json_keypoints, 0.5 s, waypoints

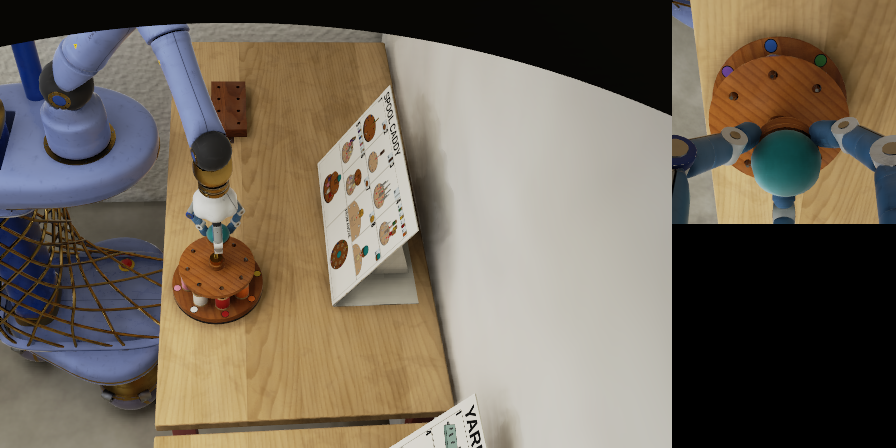R 382 -304 158, 0 0 -100, 91 -42 0, 41, tips 0 -27 146, 25 14 146, -26 15 146. Base. Camera 464 -1356 1512, 10 62 -78, 100 -6 7
{"arm": {"points": [381.3, -303.7, 277.9, 354.1, -290.9, 157.7, 409.7, -316.5, 158.0], "thumb": [0.0, -27.0, 145.8], "index": [25.2, 14.5, 145.7], "middle": [-25.8, 14.8, 146.0]}, "base": [0.0, 0.0, 0.000]}

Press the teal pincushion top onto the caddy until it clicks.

{"arm": {"points": [376.7, -324.8, 270.5, 356.0, -315.8, 150.4, 398.1, -335.4, 150.6], "thumb": [0.0, -7.8, 137.6], "index": [-0.2, 0.6, 132.4], "middle": [0.8, -0.7, 132.4]}, "base": [0.0, 0.3, 0.000]}
